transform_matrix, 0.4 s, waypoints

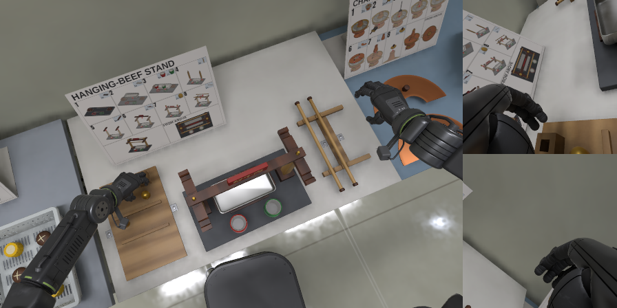R 521 -339 373, 34 3 -94, 94 8 34, 48, tips 7 9 104, 18 70 105, 3 70 105, -10 69 102, -23 71 91. L 524 276 108, 0 0 -100, -70 71 0, 41, tips 12 -13 104, 20 -67 105, 6 -66 105, -8 -34 55, -18 -33 50. Base. Camera 295 45 1047, 27 -7 -96, -25 -97 0
right matrix: -0.087 0.938 0.335 0.521 0.996 0.080 0.034 -0.339 0.005 0.337 -0.941 0.373; gripper: 0.048; thumb: 0.007 0.009 0.104; index: 0.018 0.070 0.105; middle: 0.003 0.070 0.105; ring: -0.010 0.069 0.102; little: -0.023 0.071 0.091
left matrix: -0.713 -0.701 0.002 0.524 -0.701 0.713 0.001 0.276 -0.002 -0.001 -1.000 0.108; gripper: 0.041; thumb: 0.012 -0.013 0.104; index: 0.020 -0.067 0.105; middle: 0.006 -0.066 0.105; ring: -0.008 -0.034 0.055; little: -0.018 -0.033 0.050
base: 0.000 0.000 0.000

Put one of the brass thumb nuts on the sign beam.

right index: 0.018 0.071 0.105; middle: 0.003 0.071 0.104; ring: -0.010 0.070 0.102
left matrix: -0.714 -0.700 -0.001 0.523 -0.700 0.714 -0.001 0.277 0.002 0.000 -1.000 0.024; thumb: 0.012 -0.012 0.104; index: 0.020 -0.066 0.105; ring: -0.009 -0.034 0.055; little: -0.017 -0.033 0.050
